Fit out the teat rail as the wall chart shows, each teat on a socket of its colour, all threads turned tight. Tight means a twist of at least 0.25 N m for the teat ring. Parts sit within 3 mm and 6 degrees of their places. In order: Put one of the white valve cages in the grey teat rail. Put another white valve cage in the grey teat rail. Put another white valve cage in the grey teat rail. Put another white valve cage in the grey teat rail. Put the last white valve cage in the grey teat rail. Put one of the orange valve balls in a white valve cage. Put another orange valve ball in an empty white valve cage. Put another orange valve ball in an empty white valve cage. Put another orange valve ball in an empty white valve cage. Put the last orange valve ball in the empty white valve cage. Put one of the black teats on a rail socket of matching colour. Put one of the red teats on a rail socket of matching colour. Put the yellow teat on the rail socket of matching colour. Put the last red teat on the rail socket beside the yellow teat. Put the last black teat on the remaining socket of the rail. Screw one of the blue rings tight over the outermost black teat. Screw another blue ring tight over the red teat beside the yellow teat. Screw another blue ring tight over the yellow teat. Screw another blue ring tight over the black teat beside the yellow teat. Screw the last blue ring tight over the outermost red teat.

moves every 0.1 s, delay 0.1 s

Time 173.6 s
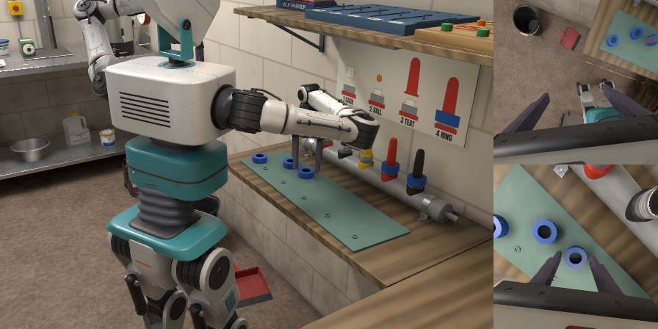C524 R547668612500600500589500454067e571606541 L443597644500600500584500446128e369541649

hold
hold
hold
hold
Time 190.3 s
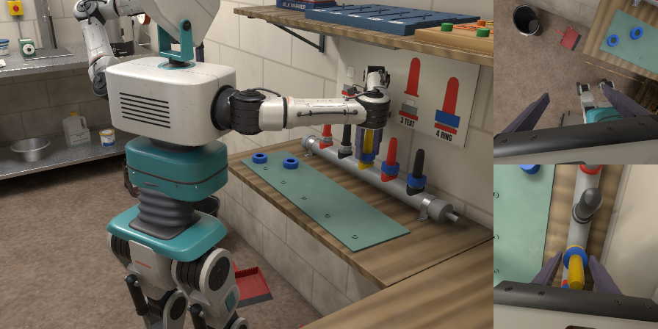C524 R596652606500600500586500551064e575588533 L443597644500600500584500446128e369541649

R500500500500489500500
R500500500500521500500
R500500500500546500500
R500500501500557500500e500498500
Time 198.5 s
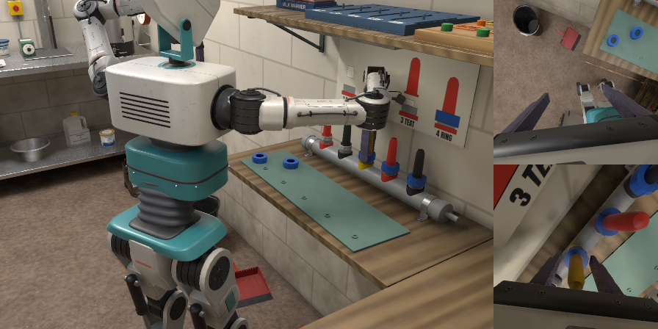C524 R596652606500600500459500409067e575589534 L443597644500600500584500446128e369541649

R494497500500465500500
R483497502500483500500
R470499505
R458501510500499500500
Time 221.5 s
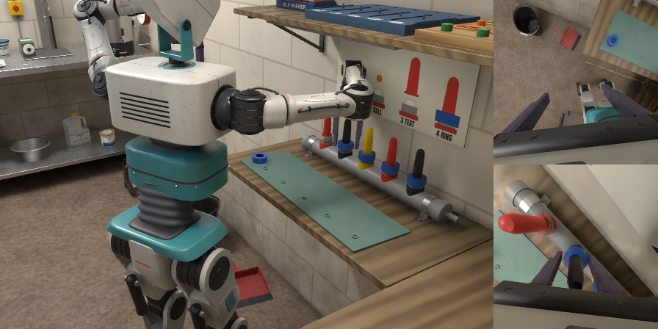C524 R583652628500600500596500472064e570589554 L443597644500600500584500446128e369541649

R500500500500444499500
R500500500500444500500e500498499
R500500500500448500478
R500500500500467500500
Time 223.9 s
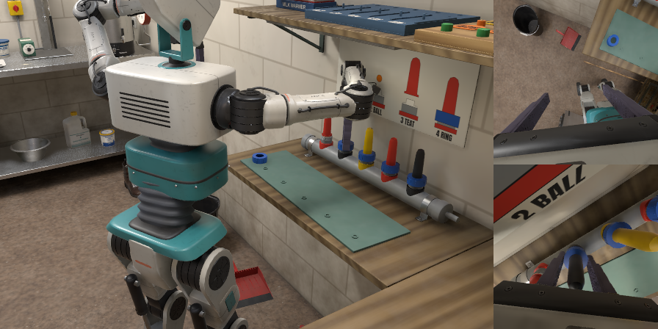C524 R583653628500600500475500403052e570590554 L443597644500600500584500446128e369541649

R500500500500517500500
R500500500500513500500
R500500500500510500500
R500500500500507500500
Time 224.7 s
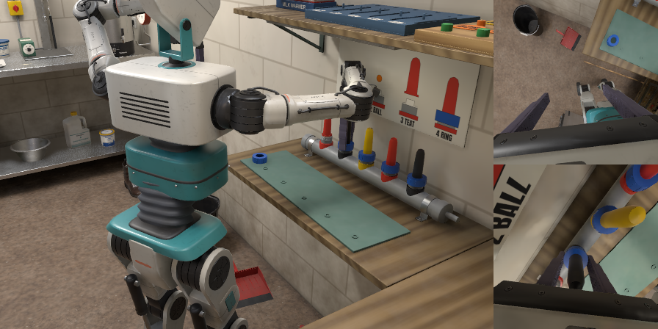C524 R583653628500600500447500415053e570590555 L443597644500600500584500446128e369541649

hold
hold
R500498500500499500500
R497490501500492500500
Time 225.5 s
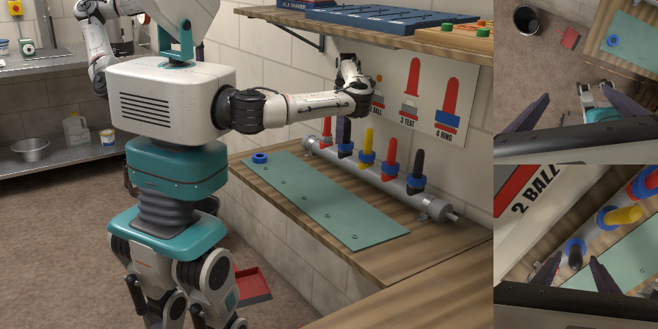C524 R576646630500600500467500406067e570588555 L443597644500600500584500446128e369541649

R455500512500473500500
R452507513500472500500
R453510513500471500500
R453513512500470501500
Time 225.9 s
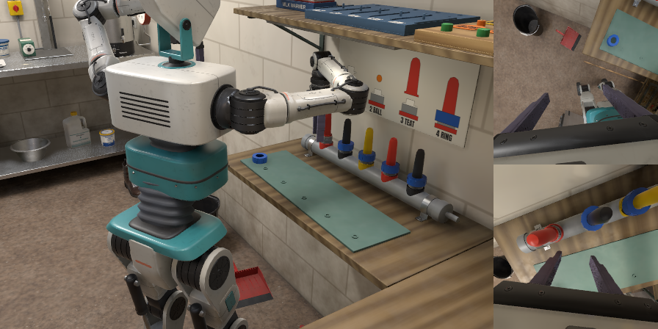C524 R556647635501600500508500400067e567587560 L443597644500600500584500446128e369541649

R454514512500471501500
R454515512500471500500e488503521
R454515512500471500500
R455515512500472500500
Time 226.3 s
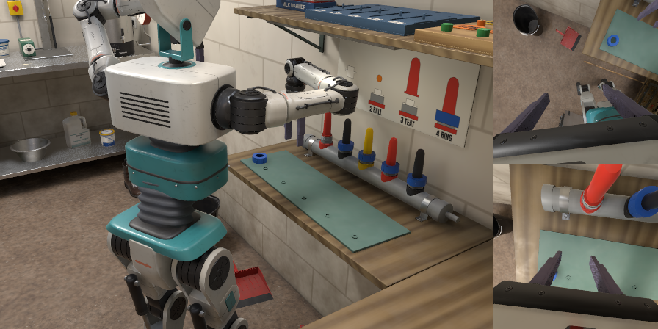C524 R536653640501600500551500414067e563590568 L443597644500600500584500446128e369541649

R455516512500474501500
R456517512500476501500
R459517511500478500500
R468515509500482500500
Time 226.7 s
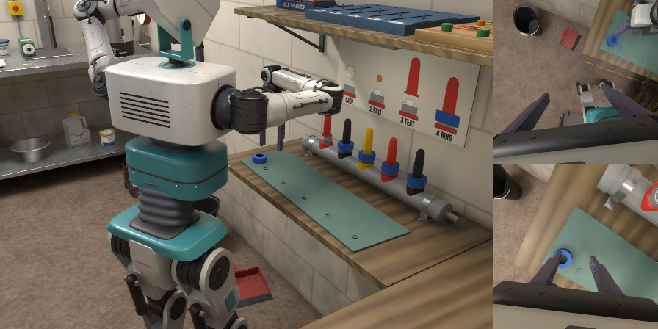C524 R518659644500600500578500437067e555594578 L443597644500600500584500446128e369541649

R479513506500487500500
R490508503501493500500
hold
hold
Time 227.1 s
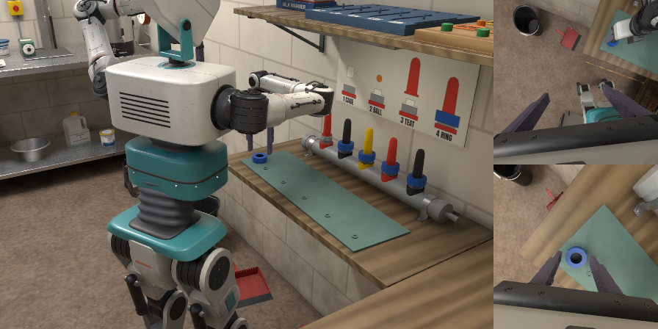C524 R508665647501600500589500454067e549597583 L443597644500600500584500446128e369541649

R500506496
R499513494
R500517495
R501515498499500500480e500504499
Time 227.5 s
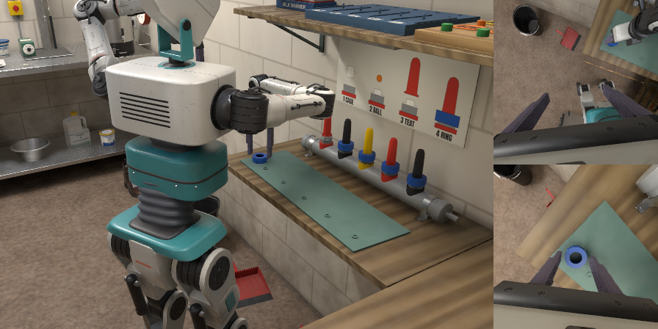C524 R508668645500600501589500454067e550598582 L443597644500600500584500446128e369541649

R500509500
R500502501500500500500
R500500500
hold
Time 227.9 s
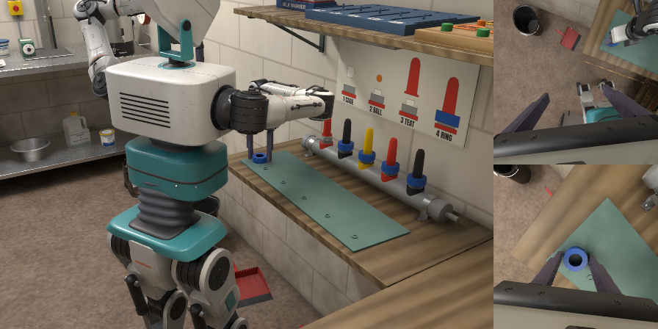C524 R508671645500600500589500454054e549599582 L443597644500600500584500446128e369541649

R500500500
R500498500500499500500
R500489500500494500493
R501477500500487500504
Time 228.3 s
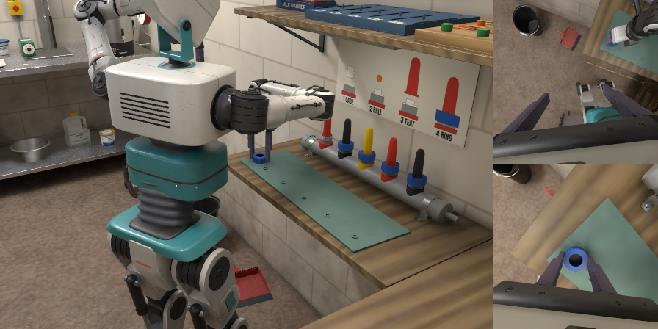C524 R508671645500600500590500456053e550599582 L443597644500600500584500446128e369541649

R502465500500482500500
R503456500500480500500
R505451500500478501500
R509451499500477500500e504473499
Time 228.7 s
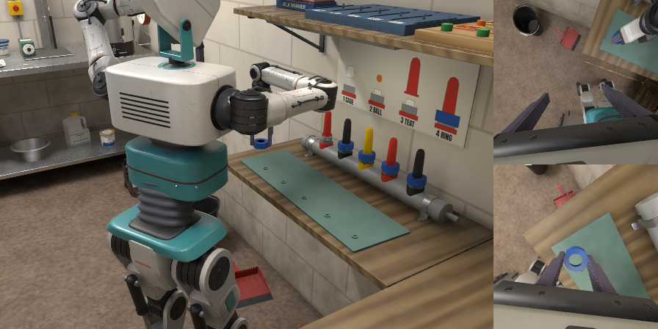C524 R509654645500600501598500482053e551592582 L443597644500600500584500446128e369541649

R513452499499476500500e502473498
R518454498499475500500e503476496
R525459498500474500500e506480492
R533465498500474500500e508484489
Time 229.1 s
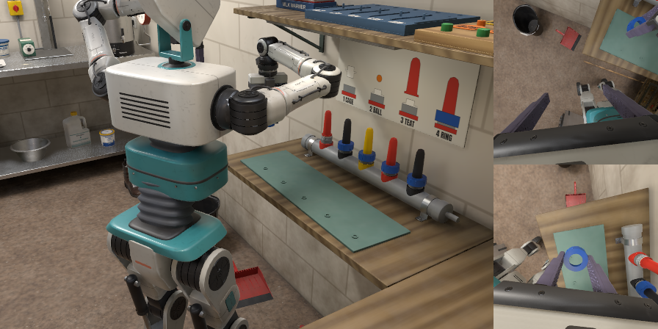C524 R516633644499600500598501520053e553581581 L443596644500600500584500446128e369541649

R541476497500474500500e510488486
R546487496500474500500e511488485
R549495497500474499500e511490483
R550499499500475499500e508494488
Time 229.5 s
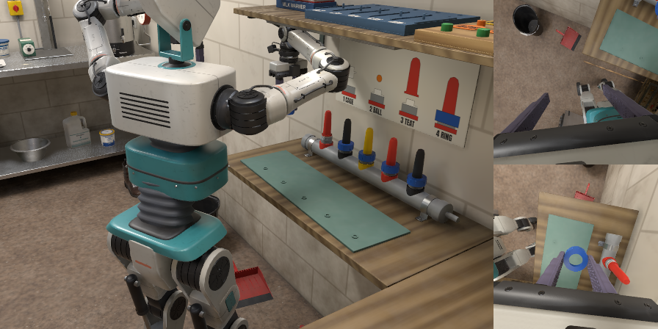C524 R534624643499600500583501556053e557575575 L443597644500600500584500446128e369541649

R550500503500477499500
R549500506500479500500
R548501510500480499500
R545501513501483499500
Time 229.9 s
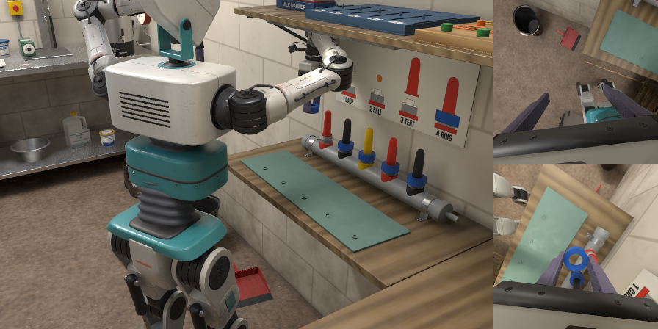C524 R556624645498600499560502580053e559574572 L443597644500600500584500446128e369541649

R535500513501489499500
R524500511501494499500
R512500507
hold
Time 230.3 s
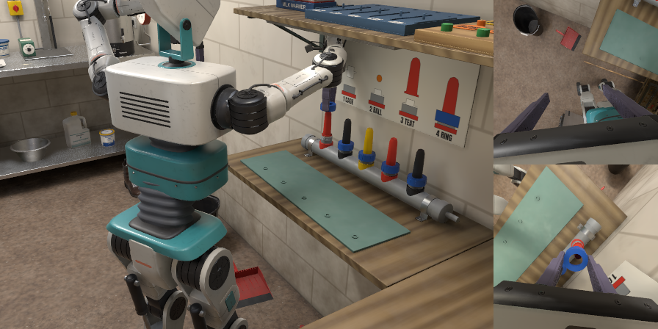C524 R570624650498600500547501588053e553573579 L443597644500600500584500446128e369541649

R501500500500500499500
hold
R500502500
R499510501
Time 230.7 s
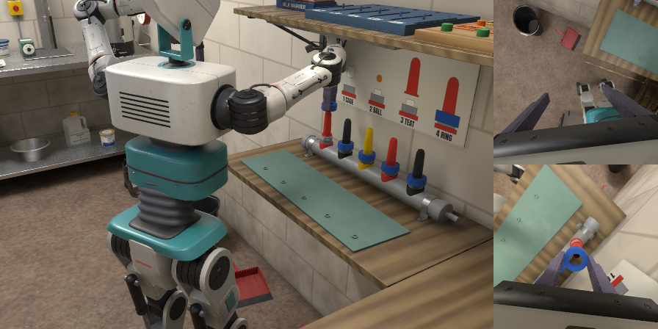C524 R570624650499600500547500588053e553573579 L443597644500600500584500446128e369541649

R499520502
R499529501
R500534500
R500535500e505515497
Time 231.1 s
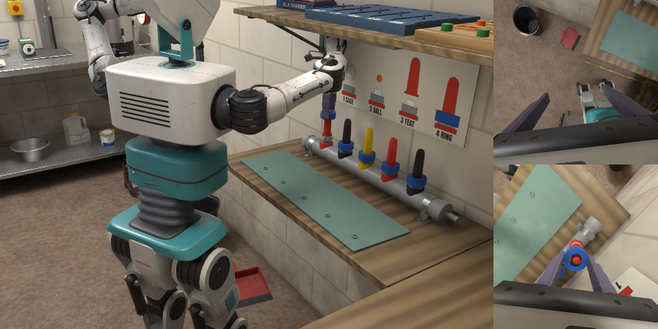C524 R570634651499600500547501588053e554577579 L443597644500600500584500446128e369541649

R500533500e504513498
R499525500
R500517500
R500514500
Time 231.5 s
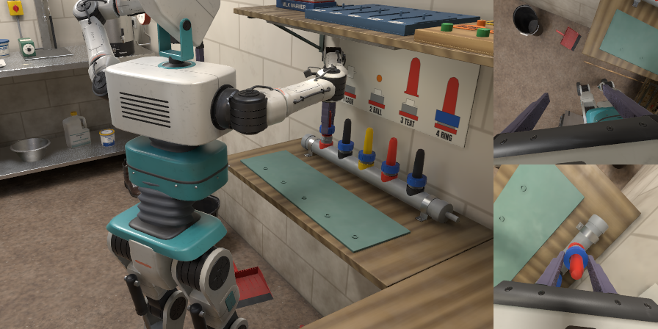C524 R570646651499600500547501588053e556583577 L443596644500600500584500446128e369541649

R500512500
R500507500
hold
hold
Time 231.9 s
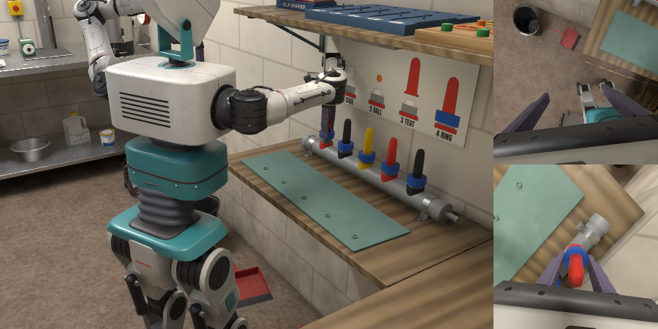C524 R570650651499600500547500588053e556586577 L443597644500600500584500446128e369541649

R499501500500525500500
R499501499500550500500
R499501500500559500500e501500500
R499501500499559500500
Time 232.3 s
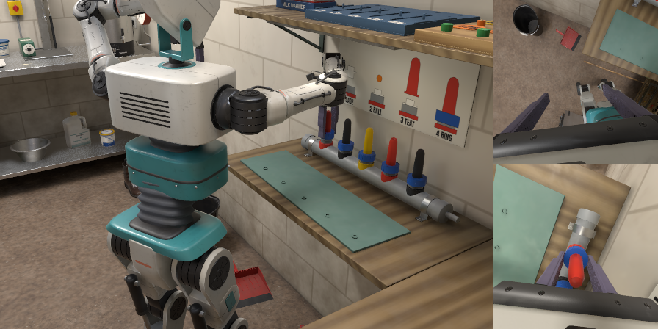C524 R570651651500600500582500557053e556586577 L443597644500600500584500446128e369541649

R500501500500559500500
R500501500500559500500e501500500
R500501500500560500500
R500501500500560500500
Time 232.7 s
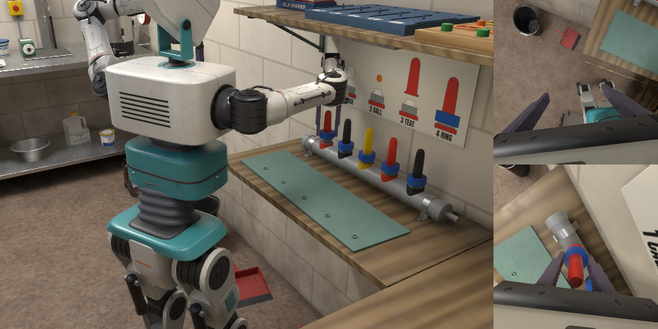C524 R570651651500600500596500471053e557586577 L443597644500600500584500446128e369541649

R500501500500559500500e500500501
R500501500500559500500
R500501500500559500500
R500501500500559500500e500499502
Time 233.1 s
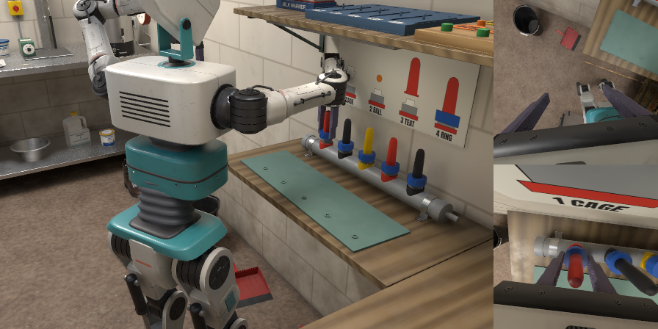C524 R569651651500600500537500407053e557587577 L443597644500600500584500446128e369541649

R501501499500560501500
R501501499500560500500
R501501499500559500500
R501501499500559500500e499499501 Le499500500
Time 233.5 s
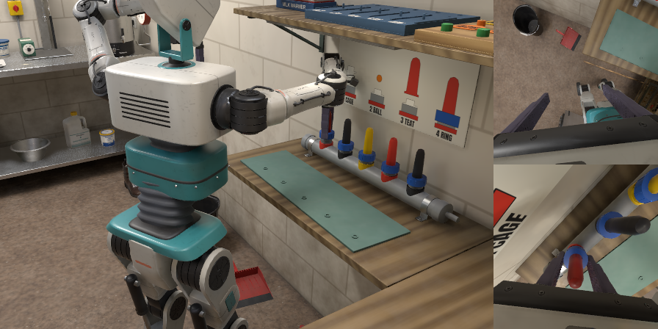C524 R569651651500600500460500408053e556587577 L443597644500600500584500446128e369541649

R500501499499559500500
R500501499499556500511
R500501499500536500500
R500501498500511500500
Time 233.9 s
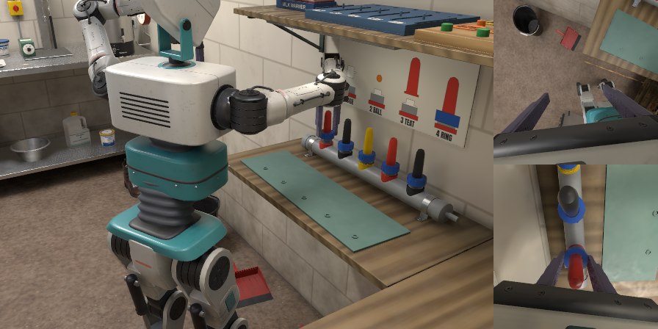C524 R570651651500600500402500478053e556587578 L443597644500600500584500446128e369541649

R500501498499479500500
R500500500500453500500
R500500501500443501500e500496500
R500500500500441500500
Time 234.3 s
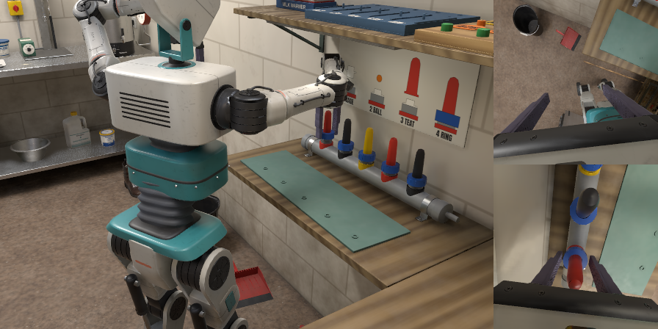C524 R570651651500600500413500450064e556588577 L443597644500600500584500446128e369541649

R500499500500441500500
R500499500500441500500
R500500500500441500500
R500500500500441500500e501496500
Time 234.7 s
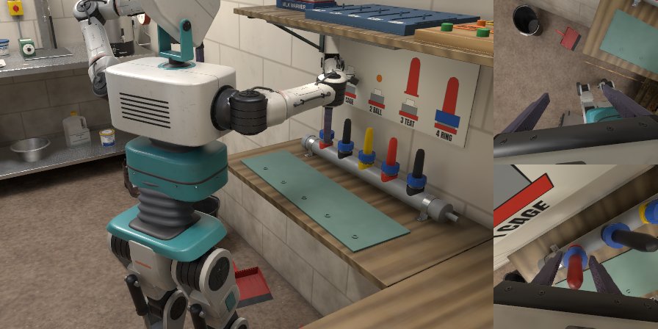C524 R570651651500600500485500401064e556587577 L443596644500600500584500446128e369541649

R500500500500440500500
R500499500500440500500
R500501500500441500500
R500500500500441500500
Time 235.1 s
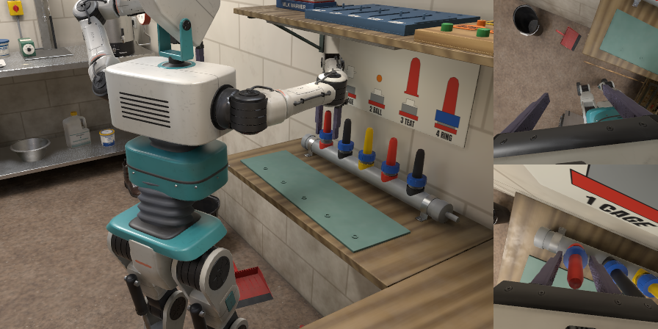C524 R570651651500600500576500435064e556586577 L443597644500600500584500446128e369541649

R500500500500441500500
R500500500500441500500e500497502
R500500500500441500500
R500500500500441500500
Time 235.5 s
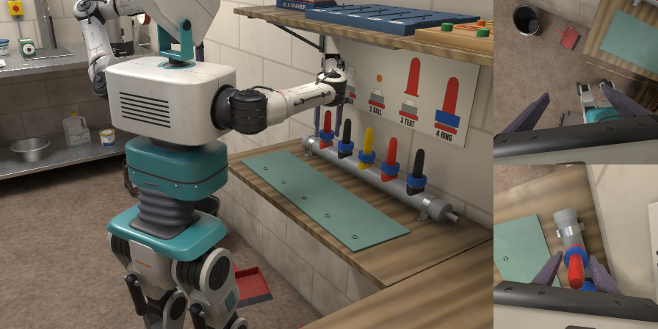C524 R570651651500600500598500518064e556587577 L443597644500600500584500446128e369541649

R500500500500441500500
R500500500500445500483e500498500
R500500500500464500500
R500500500500489500500
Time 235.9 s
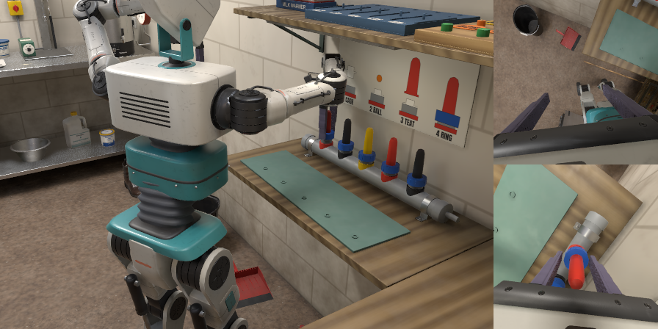C524 R570651651499600500553501585064e556586577 L443596644500600500584500446128e369541649

R500500500500521500500
R500500500500546499500
R500500499500557500500
R500500499500559500500e501499500
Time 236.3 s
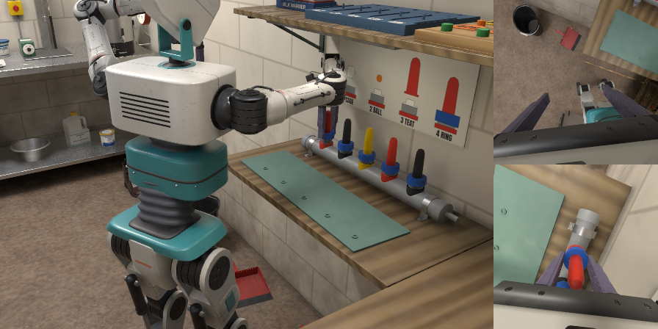C524 R570651651500600500582500557053e556587577 L443597644500600500584500446128e369541649

R500500499499560500493
R500500499499560500504
R500500498500559500500e502500499
R500500498500559500500
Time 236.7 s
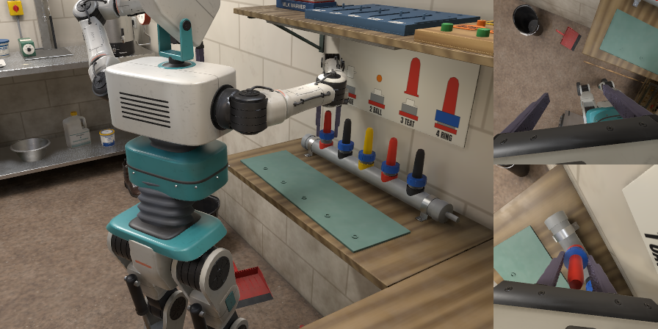C524 R570651651500600500596500471053e556587577 L443597644500600500584500446128e369541649

R500500498499560500500
R500500499499560501500e499498501
R500500499500559501500
R500500499499559500500
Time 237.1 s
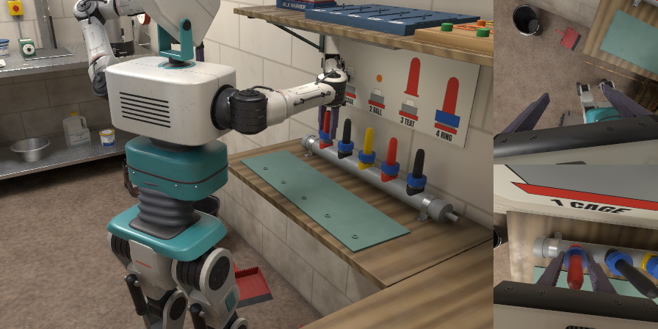C524 R570651651500600500537500407053e556587577 L443597644500600500584500446128e369541649

R500500499499559500500
R500500499500560500500
R500500499500560500500e501500500
R500500499500559500500
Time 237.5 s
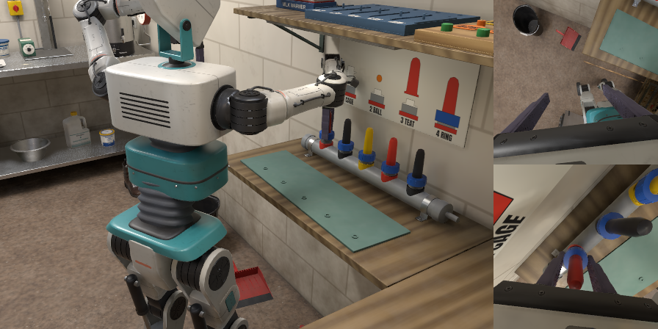C524 R570652651500600500450500413053e556588577 L443597644500600500584500446128e369541649

R500500499500559500500
R500500499500556500511e500498500 Le500501500
R500500499500536500500
R500500499500511500500
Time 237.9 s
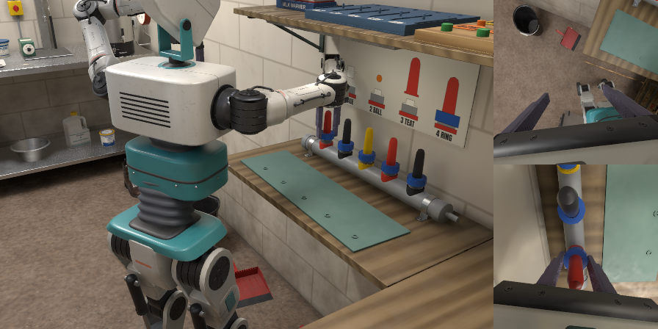C524 R570652651500600500402500478053e556587577 L443597644500600500584500446128e369541649

R500500499500479500500
R500500499500453500500
R500500500500442500500
R500500500500441500500
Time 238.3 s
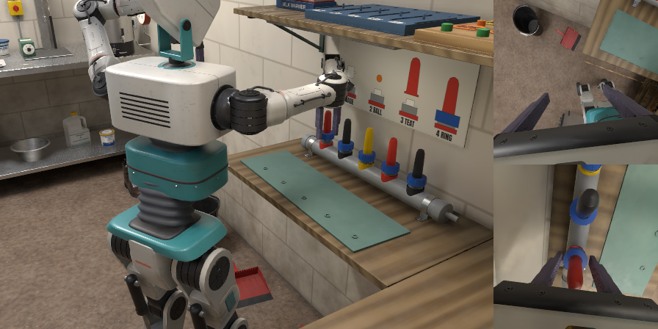C524 R570652651500600500419500441064e557587577 L443596644500600500584500446128e369541649

R499500500500441500500e499497502 Le499500500
R500500500500441500500
R500499501500441500500
R500500500500441500500
